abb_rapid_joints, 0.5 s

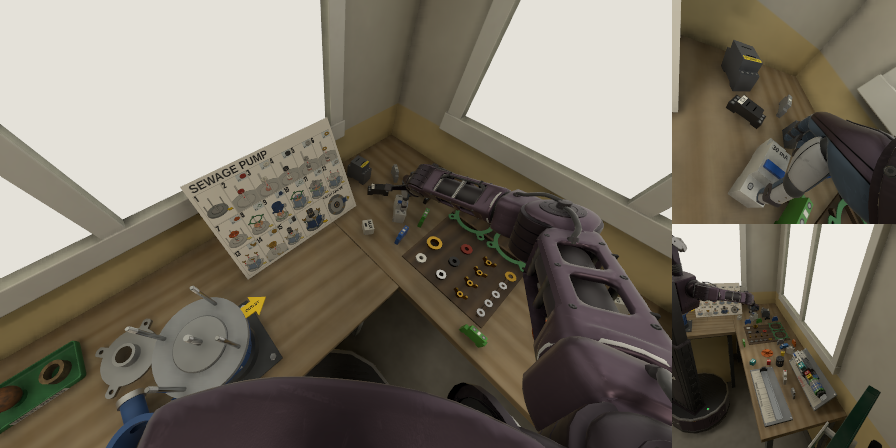R joints 70 30 -98 65 44 -44 66, 635 -167 76, 0 1 -100, 99 -11 0, 48, tips 13 -2 104, 12 81 105, 5 37 62, -8 34 55, -18 33 50. Torso joints 713. Base. Camera 123 4 662, 56 5 -83, 8 -100 0
MoveAbsJ [69.7,30.4,-97.8,65.3,44.4,-44.3,65.8], vmax, fine, tool0;
g_MoveTo 48.1;
Set_thumb [12.7,-2.0,104.4];
Set_index [12.5,80.7,105.3];
Set_middle [5.0,36.6,62.2];
Set_ring [-8.3,33.9,55.3];
Set_little [-18.3,33.1,49.8];
Set_torso [713.1];
Set_base [0.0,0.0,0.0];

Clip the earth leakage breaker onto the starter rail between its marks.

MoveAbsJ [67.5,29.0,-97.7,62.4,42.1,-42.3,66.7], vmax, fine, tool0;
g_MoveTo 47.6;
Set_thumb [12.3,-1.8,104.5];
Set_index [12.4,80.3,105.0];
Set_middle [5.0,36.6,62.3];
Set_ring [-8.3,33.9,55.4];
Set_little [-18.1,33.1,49.9];
